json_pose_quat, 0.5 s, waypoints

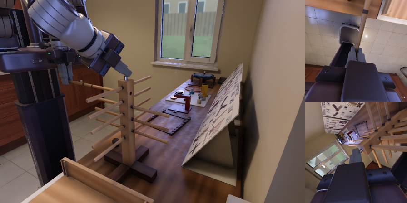R 595 -77 370, 4 81 -59, -28 -56 -78, 0. L 291 -81 295, -1 0 -100, 5 -100 0, 9. Base. Camera 921 -453 469, -49 79 -37, 85 53 2
{"right": {"position": [0.595, -0.077, 0.370], "rotation": [0.449, -0.882, 0.135, 0.048], "gripper": 0.000}, "left": {"position": [0.291, -0.081, 0.295], "rotation": [0.000, -1.000, -0.027, 0.004], "gripper": 0.009}, "base": [0.000, 0.000, 0.000]}

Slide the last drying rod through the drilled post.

{"right": {"position": [0.594, -0.077, 0.363], "rotation": [0.443, -0.885, 0.136, 0.050]}, "left": {"position": [0.292, -0.092, 0.301], "rotation": [-0.002, -1.000, -0.027, 0.005], "gripper": 0.000}}
